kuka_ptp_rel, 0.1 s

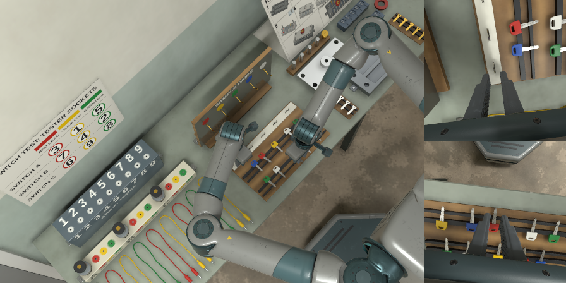R joints 95 15 -119 115 -98 63 102, 473 -25 47, 0 0 -100, 3 100 0, 20. L joints 79 29 -94 92 80 -81 -27, 633 141 48, 0 0 -100, -100 1 0, 20. Torso joints 747. Base. Camera 185 508 1813, 30 -19 -94, -71 -70 -8

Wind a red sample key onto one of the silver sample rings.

R: PTP_REL {A1 -0.45, A2 -0.16, A3 -0.25, A4 -0.36, A5 -0.36, A6 -0.16, A7 -0.18}
L: PTP_REL {A1 -0.36, A2 -0.11, A3 -0.07, A4 -0.34, A5 -0.23, A6 0.24, A7 -0.09}
